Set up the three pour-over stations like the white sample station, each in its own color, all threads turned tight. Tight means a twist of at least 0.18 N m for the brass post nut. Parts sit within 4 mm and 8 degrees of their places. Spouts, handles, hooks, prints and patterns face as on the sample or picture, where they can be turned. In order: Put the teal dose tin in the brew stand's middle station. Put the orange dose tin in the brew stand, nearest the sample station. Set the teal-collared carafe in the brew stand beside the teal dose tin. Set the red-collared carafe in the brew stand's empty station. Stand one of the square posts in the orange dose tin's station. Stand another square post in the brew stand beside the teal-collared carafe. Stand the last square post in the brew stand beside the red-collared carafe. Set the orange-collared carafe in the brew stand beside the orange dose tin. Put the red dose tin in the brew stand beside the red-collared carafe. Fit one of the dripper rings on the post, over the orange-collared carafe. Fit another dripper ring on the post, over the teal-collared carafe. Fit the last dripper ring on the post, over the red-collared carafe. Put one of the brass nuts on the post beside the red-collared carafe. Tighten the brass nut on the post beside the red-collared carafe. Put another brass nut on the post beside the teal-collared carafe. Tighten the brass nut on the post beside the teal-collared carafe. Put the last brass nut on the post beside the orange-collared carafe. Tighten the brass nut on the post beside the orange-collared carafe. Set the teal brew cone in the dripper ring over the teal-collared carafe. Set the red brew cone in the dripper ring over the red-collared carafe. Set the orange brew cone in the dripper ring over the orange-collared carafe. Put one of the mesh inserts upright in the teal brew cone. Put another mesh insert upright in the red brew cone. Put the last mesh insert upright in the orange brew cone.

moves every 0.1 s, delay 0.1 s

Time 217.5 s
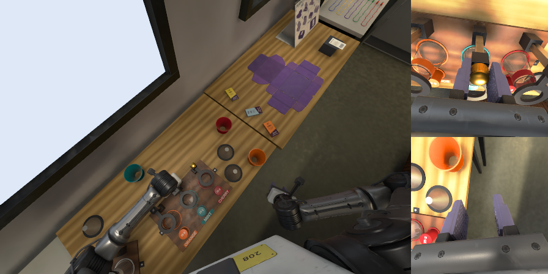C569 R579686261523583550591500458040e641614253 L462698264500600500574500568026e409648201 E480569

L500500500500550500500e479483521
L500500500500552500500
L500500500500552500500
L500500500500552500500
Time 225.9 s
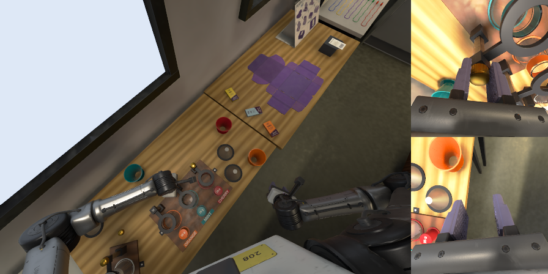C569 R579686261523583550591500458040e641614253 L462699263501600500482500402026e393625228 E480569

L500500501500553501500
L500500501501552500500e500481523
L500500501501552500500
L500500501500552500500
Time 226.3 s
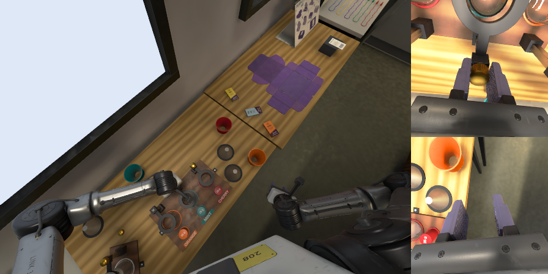C569 R579686261523583550591500458040e641614253 L462699263500600499418500443026e392617238 E480569

L500500501500552500500
L501500501501552500500
L501500501501553500500
L501500501500553500500
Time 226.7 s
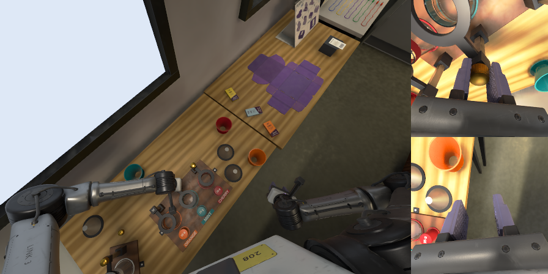C569 R579686261523583550591500458040e641614253 L461699263500600499400500507026e394611244 E480569

L501500501500552500500
L501500501501552500500
L501500501501549500500
L501500501500531500500
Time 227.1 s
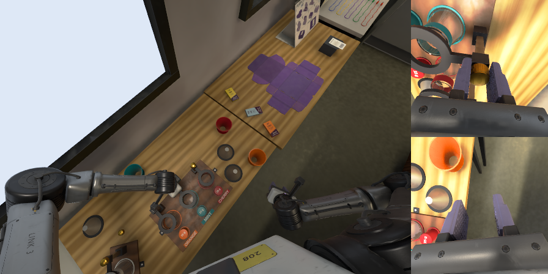C569 R579686261523583550591500458040e641614253 L461699263500600500441500581026e399600257 E480569

hold
hold
hold
L501500500501500500510
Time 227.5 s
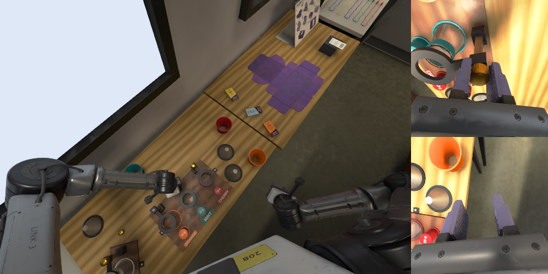C569 R579686261523583550591500458040e641614253 L461699264500600500457500590026e400599258 E480569

hold
hold
hold
hold
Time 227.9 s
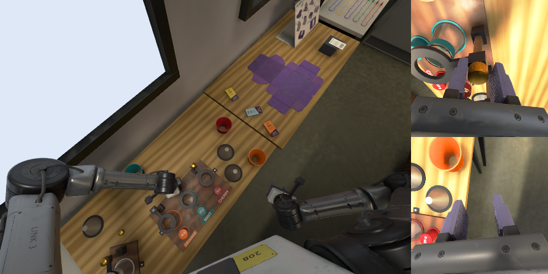C569 R579686261523583550591500458040e641614253 L462699264500600500457500590036e400599258 E480569

hold
L500500500500488500500
L500500500500467500500
L500501500499453500500
L500501500500449500500
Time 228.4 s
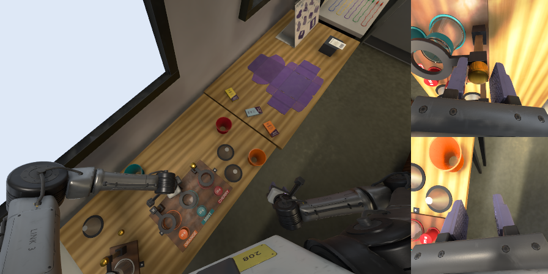C569 R579686261523583550591500458040e641614253 L462699264500600500431500572036e397604253 E480569

L500500501500448500500
L500500500500448500500
L499500500500448500500
L499500500500448500500
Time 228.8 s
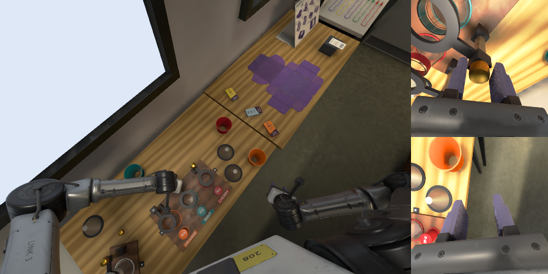C569 R579686261523583550591500458040e641614253 L462699264500600500400500503036e394613243 E480569

L500500500500448500500
L500500499500448500500
L500500499500448500500
L500500500500448500500
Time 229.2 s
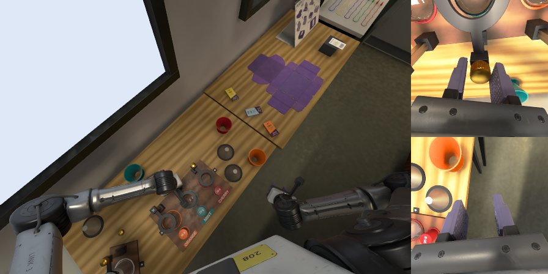C569 R579686261523583550591500458040e641614253 L462699264500600500427500432036e392621233 E480569

L500501500500448501500
L500501500500448501500e503515483
L500500500500448500500
L500500500501448500500
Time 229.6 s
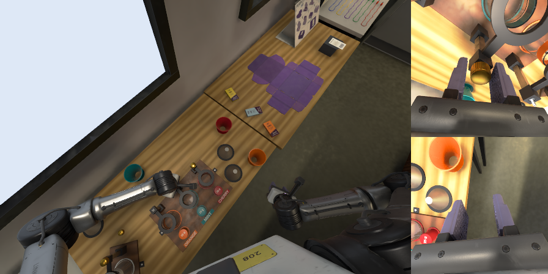C569 R579686261523583550591500458040e641614253 L462699264500600500495500400036e394628225 E480569

L500500499500448500500
L501500500500448500500
L500500501500448500500
L500501500500448500500
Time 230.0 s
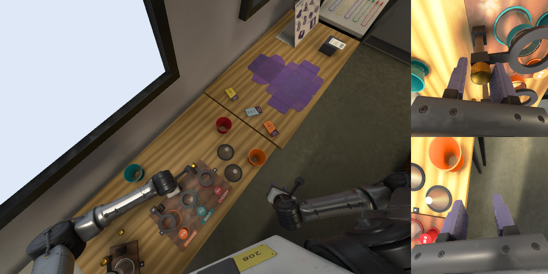C569 R579686262523583550591500458040e641614253 L461699264500600500567500426036e397636216 E480569

L501500499500448500500e511515482
L501500499500448500500
L500500500501448500500
L500501500500448500500
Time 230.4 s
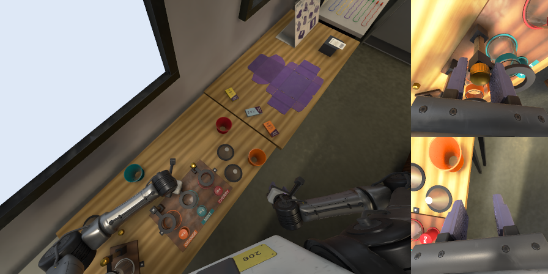C569 R579686262523583550591500458040e641614253 L462699264501600500599499485036e401641210 E480569

L501500500500448500500
L501500501500448500500e519515482
L500500500500459501500
L499500500500480501500
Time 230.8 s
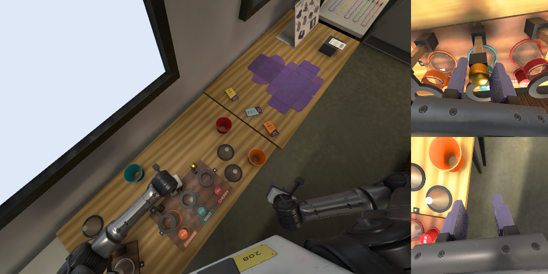C569 R579686261523583550591500458040e641614253 L462699264500600500576500565036e410649200 E480569

hold
L500500500
L501500500500501500464
hold
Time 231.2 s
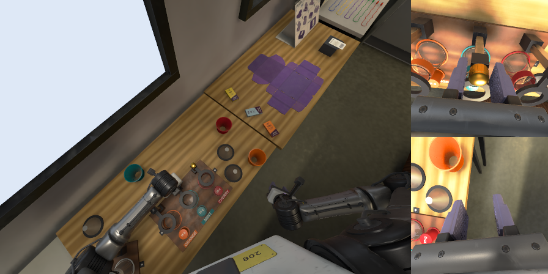C569 R579686261523583550591500458040e641614253 L462699263500600500569500572036e411649200 E480569

L500500500
hold
hold
hold
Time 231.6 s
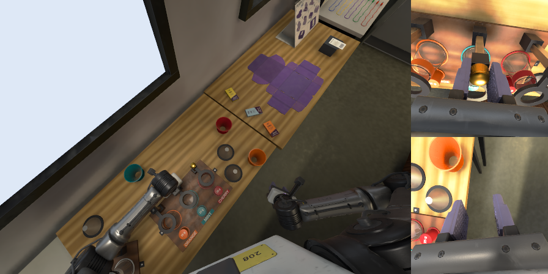C569 R579686261523583550591500458040e641614253 L462699264500600500570500572026e411649200 E480569

L500500500500511500500
L500500500500532500500
L500500500500547500500
L500500500500552500500e479483520
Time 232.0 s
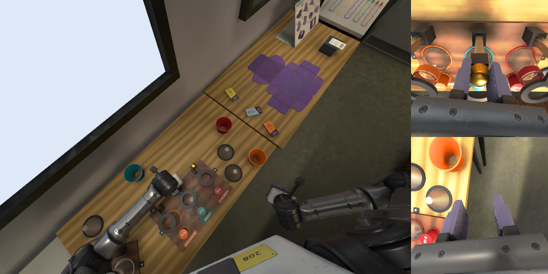C569 R579686261523583550591500458040e641614253 L462699264500600500583500555026e408647202 E480569

L500500500500552500500
L500500500500552500500
L500500500500552500500
L499500500500552500500
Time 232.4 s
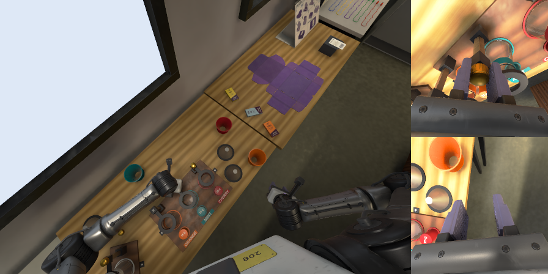C569 R579686261523583550591500458040e641614253 L462699264500600500596500471026e399639213 E480569

L499500500500552500500e488482521
L499500500500552500500
L499500500500552500500
L500500500501552500500
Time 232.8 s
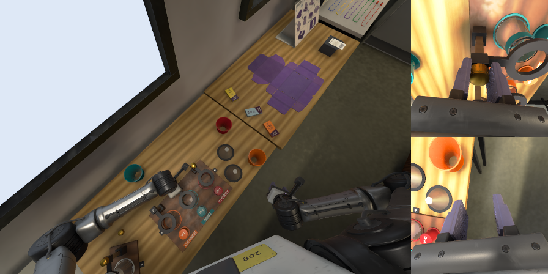C569 R579686261523583550591500458040e641614253 L462699264501600500548499412026e395631221 E480569

L500500500501552500500
L500500501500553500500
L500500501500553501500e497481523
L500500501501552500500
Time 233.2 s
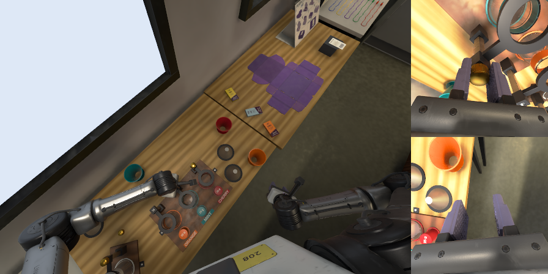C569 R579686261523583550591500458040e641614253 L462699263501600499482499402026e393626227 E480569

L500500501501552500500
L500500501501552500500
L500500501500552500500
L500500501500552500500
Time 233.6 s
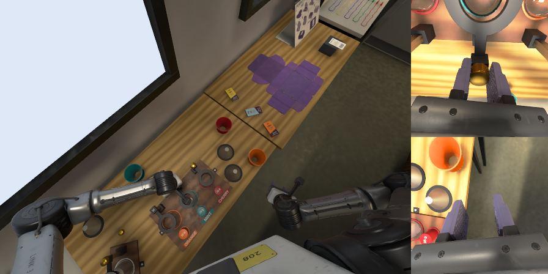C569 R579686261523583550591500458040e641614253 L462699263500600499413500451026e393616239 E480569

L500500501501552500500
L501500501501552500500
L501500501500552500500
L501499502500553500500e511477527
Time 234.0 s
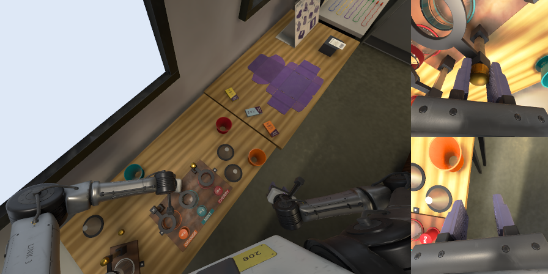C569 R579686261523583550591500458040e641614253 L462699263500600500401500516026e394611245 E480569

L501499501500554500500
L500499500500553500500
L500499500500542500500
L500499501500522500500
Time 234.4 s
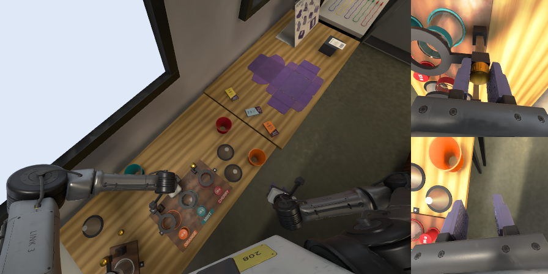C569 R579686261523583550591500458040e641614253 L462699263500600500447500585027e400599258 E480569

hold
hold
L500499501500497500500
L500499501501495500514
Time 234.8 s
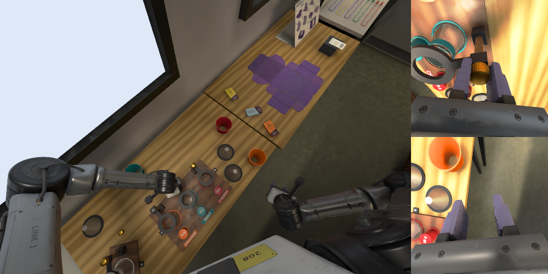C569 R579686261523583550591500458040e641614253 L462699264500600500457500590026e401598258 E480569

L500499500501496500500
hold
hold
hold
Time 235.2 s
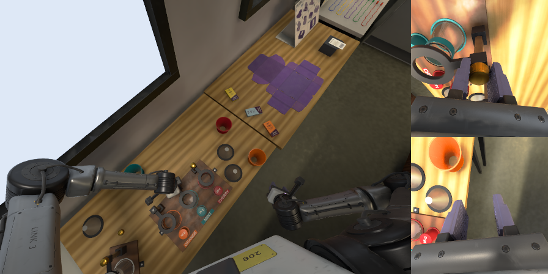C569 R579686261523583550591500458040e641614253 L462699264500600500453500588033e400599258 E480569

hold
hold
hold
L501493500
L501483500500499500500
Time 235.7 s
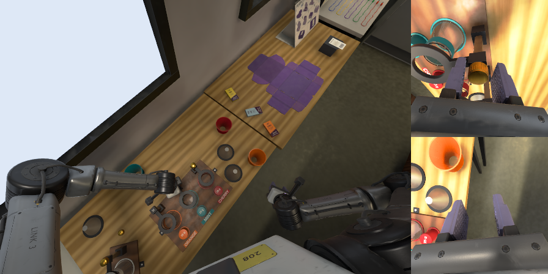C569 R579686261523583550591500458040e641614253 L462699264500600500453500588040e400599258 E480569

L499471501500496500500
L498465499500493500512
L491472493500488500500
L484485487499483500500
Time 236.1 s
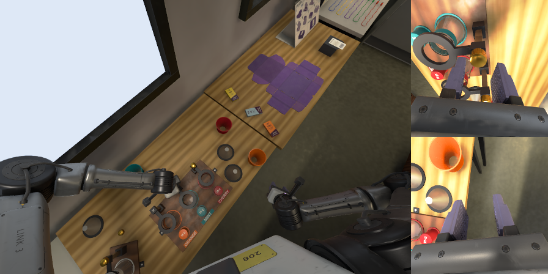C569 R579686262523583550591500458040e641614253 L461686263500600501446500584040e394591256 E480569

L476497482499481500500e469510465
L472505479500481500500e467517456
L469509476500480500500e471512458
L470508478500480500500e474511456
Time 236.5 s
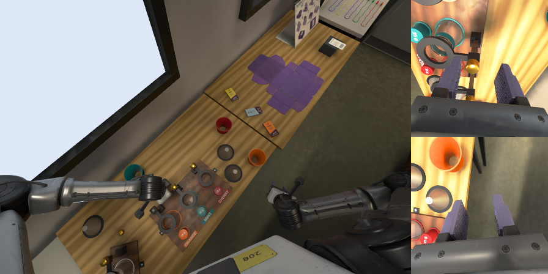C569 R579686261523583550591500458040e641614253 L451685255500600500425500566052e382595240 E480569

L470508478500481500500e475512451
L470508477500481500500e478506454
L470508477500481500500e482501459
L470508479500481500500
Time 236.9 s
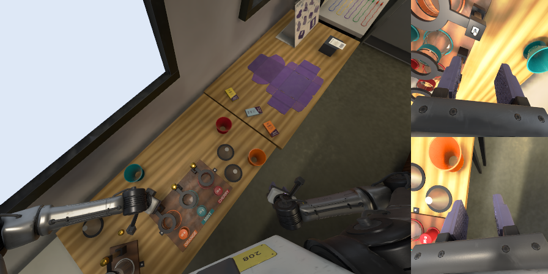C569 R579686261523583550591500458040e641614253 L439688247500600500410500544052e374598225 E480569

L470508477500481501500
L470508477500481501500
L470508478500481500500
L470508478500481500500
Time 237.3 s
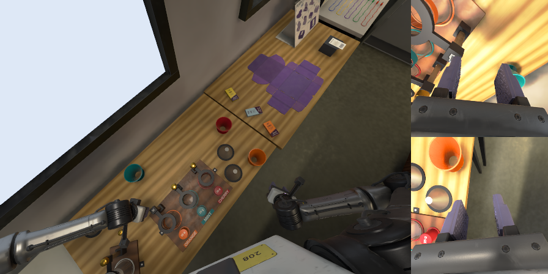C569 R579686261523583550591500458040e641614253 L425692236500600500401500514052e366596204 E480569

L470508478500480500500
L470508478500480500500
L470508478500481500500
L470507478500481500500
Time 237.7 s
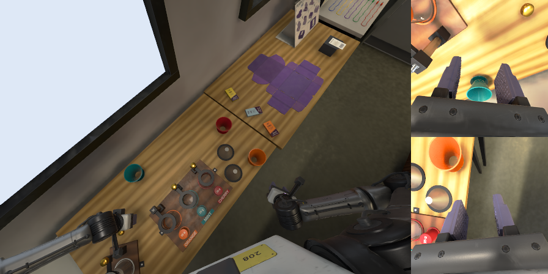C569 R579686261523583550591500458040e641614253 L411696226500600500401500484052e364592190 E480569

L470508477500481500500
L470508478500481500500
L471509479500481500500
L473512480500481500500
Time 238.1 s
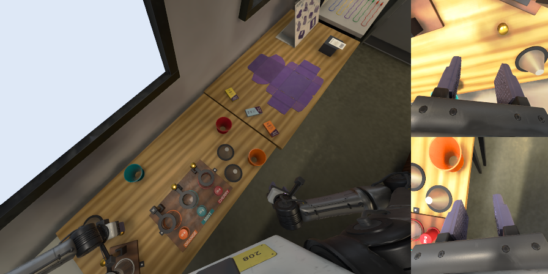C569 R579686261523583550591500458040e641614253 L398699217500600500410500456052e363588180 E480569

L478519483500481500500
L483527487500481500500
L490538493500481500500
L495545496500481501500
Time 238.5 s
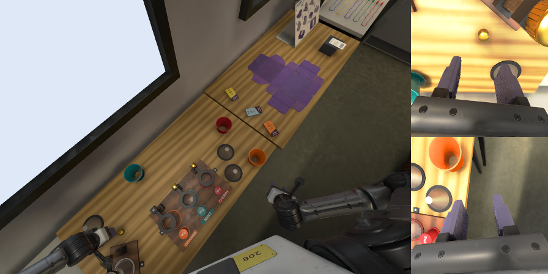C569 R579686261523583550591500458040e641614253 L390707211501600500424500435052e364590178 E480569

L499545499500483501500
L500540500500485500500
L500528500500489500500
L500517499500494500500
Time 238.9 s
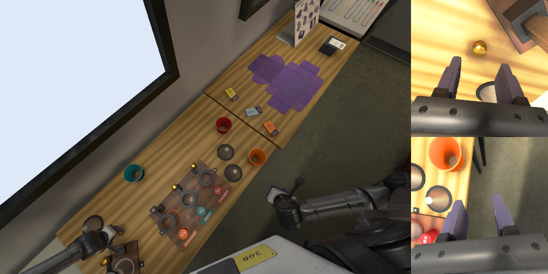C569 R579686261523583550591500458040e641614253 L389727210500600500445500417052e369606186 E480569

L499508500
hold
hold
hold
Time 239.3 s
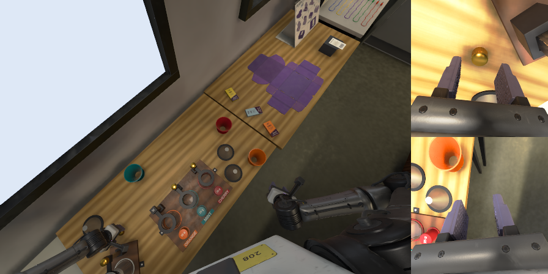C569 R579686261523583550591500458040e641614253 L389730210500600500448500415052e370608186 E480569

L501506499500500501488
L502513498
L502517498
L501518500
